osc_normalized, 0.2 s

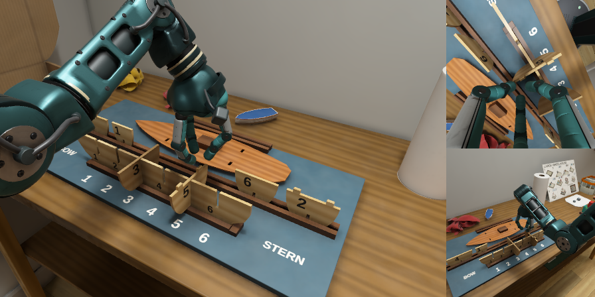R 407 245 119, 0 0 -100, -92 40 0, 20, tips 0 -19 152, 16 9 152, -16 9 153. Camera 290 -215 452, 28 78 -56, 95 -32 3

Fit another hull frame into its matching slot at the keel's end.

[0.243, -0.124, 0.004, -0.002, -0.002, -0.369, 0.72, 0.000, 0.000, 0.000, 0.000, 0.000, 0.000, 0.000, 0.000, 0.000]
